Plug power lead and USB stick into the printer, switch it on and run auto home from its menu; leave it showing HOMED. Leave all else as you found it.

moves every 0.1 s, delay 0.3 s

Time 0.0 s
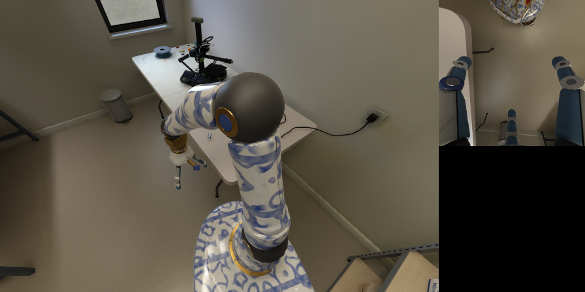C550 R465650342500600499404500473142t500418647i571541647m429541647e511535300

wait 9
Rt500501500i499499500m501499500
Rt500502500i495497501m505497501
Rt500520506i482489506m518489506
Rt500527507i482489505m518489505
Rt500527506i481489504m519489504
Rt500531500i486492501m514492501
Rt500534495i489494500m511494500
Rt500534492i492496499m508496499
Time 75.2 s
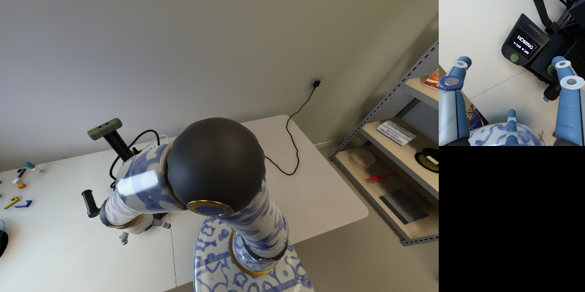C550 R435655292485598514564499577142t500418646i571541647m429541647e500534276

hold
hold
hold
hold
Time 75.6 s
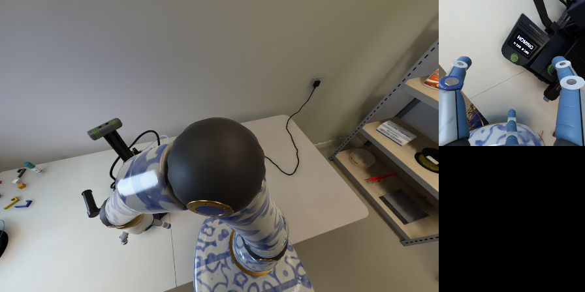C550 R435655292485598514564499577142t500418646i571541647m429541647e500534276

hold
hold
hold
hold
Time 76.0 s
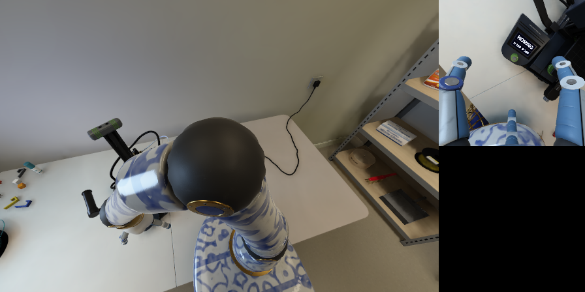C550 R435655292485598514564499577142t500418646i571541647m429541647e500534276

hold
hold
hold
hold
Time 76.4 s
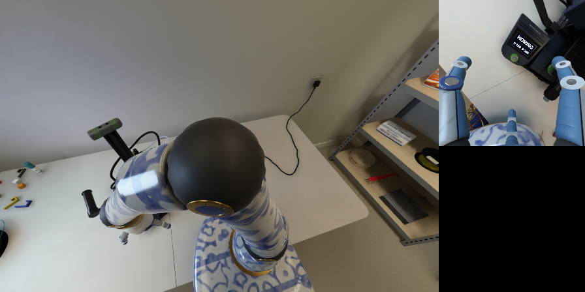C550 R435655292485598514564499577142t500418646i571541647m429541647e500534276

hold
hold
hold
hold
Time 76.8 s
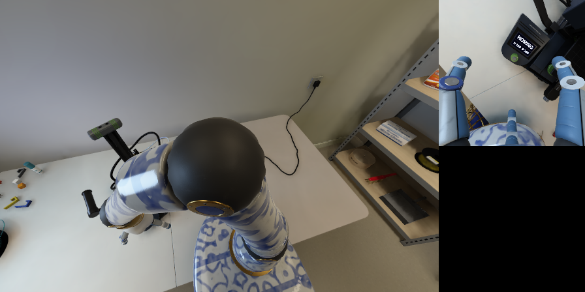C550 R435655292485598514564499577142t500418646i571541647m429541647e500534276

hold
hold
hold
hold
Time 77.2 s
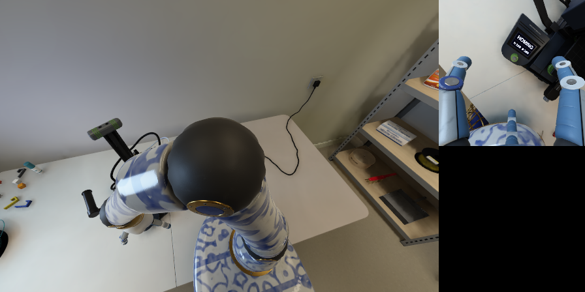C550 R435655292485598514564499577142t500418646i571541647m429541647e500534276

hold
hold
hold
hold
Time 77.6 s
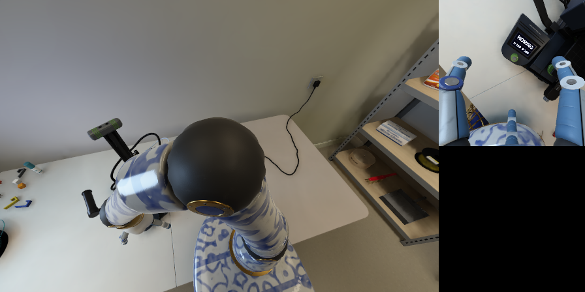C550 R435655292485598514564499577142t500418646i571541647m429541647e500534276

hold
hold
hold
hold
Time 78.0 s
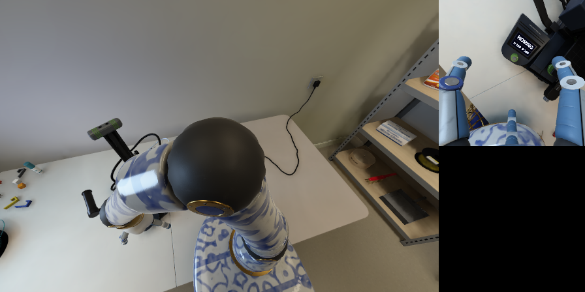C550 R435655292485598514564499577142t500418646i571541647m429541647e500534276

hold
hold
hold
hold
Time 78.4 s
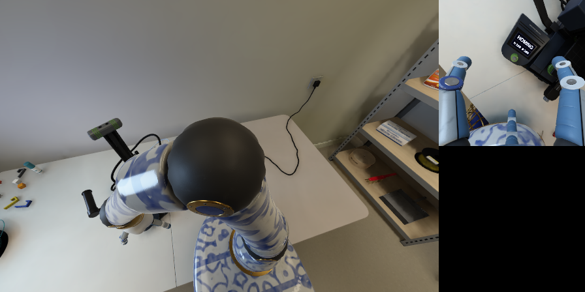C550 R435655292485598514564499577142t500418646i571541647m429541647e500534276

hold
hold
hold
hold
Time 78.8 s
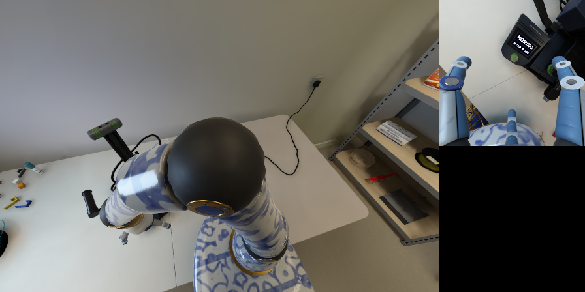C550 R435655292485598514564499577142t500418646i571541647m429541647e500534276

hold
hold
hold
hold
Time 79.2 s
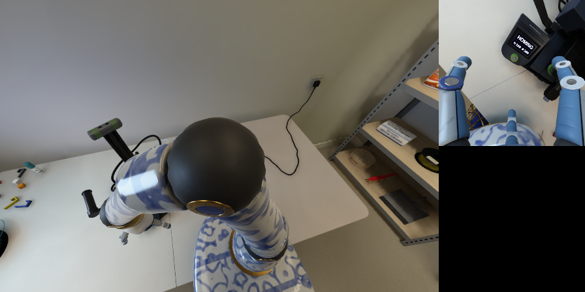C550 R435655292485598514564499577142t500418646i571541647m429541647e500534276

hold
hold
hold
hold
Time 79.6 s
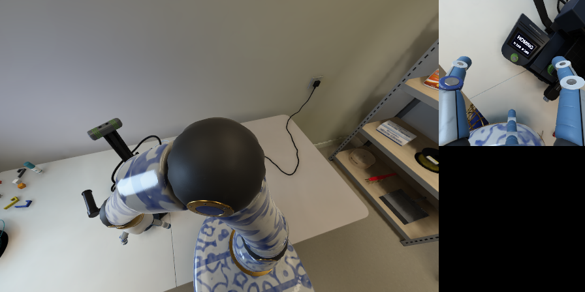C550 R435655292485598514564499577142t500418646i571541647m429541647e500534276

hold
hold
hold
hold
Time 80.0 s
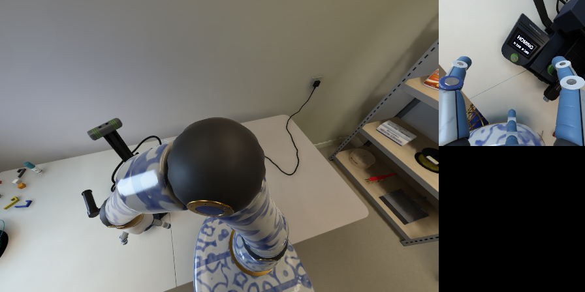C550 R435655292485598514564499577142t500418646i571541647m429541647e500534276

hold
hold
hold
hold
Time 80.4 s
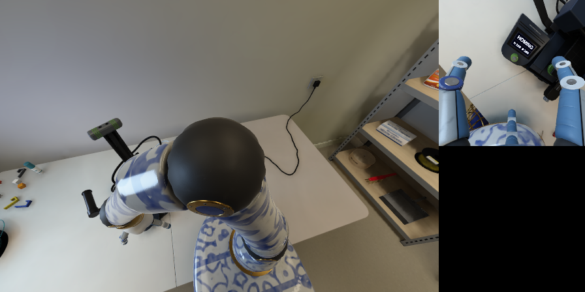C550 R435655292485598514564499577142t500418646i571541647m429541647e500534276

hold
hold
hold
hold
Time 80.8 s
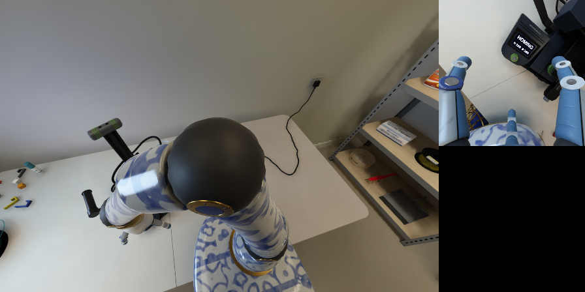C550 R435655292485598514564499577142t500418646i571541647m429541647e500534276

hold
hold
hold
hold
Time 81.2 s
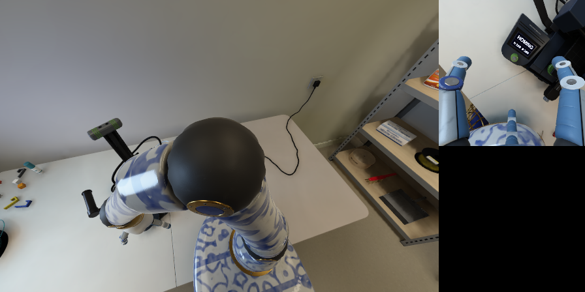C550 R435655292485598514564499577142t500418646i571541647m429541647e500534276

hold
hold
hold
hold
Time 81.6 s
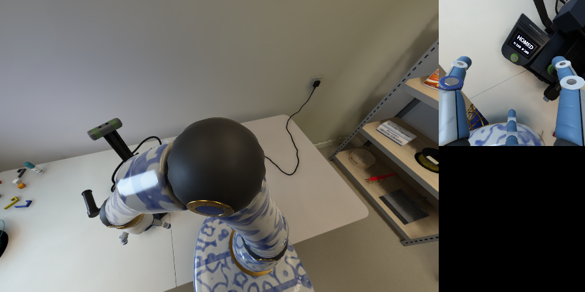C550 R435655292485598514564499577142t500418646i571541647m429541647e500534276

hold
hold
hold
hold
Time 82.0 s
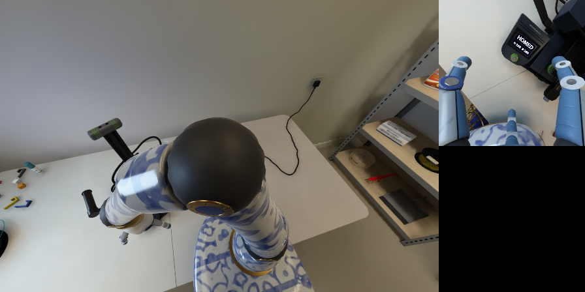C550 R435655292485598514564499577142t500418646i571541647m429541647e500534276

hold
hold
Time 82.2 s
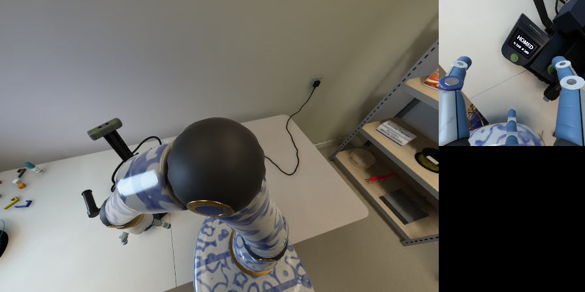C550 R435655292485598514564499577142t500418646i571541647m429541647e500534276

hold
hold
hold
hold
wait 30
done
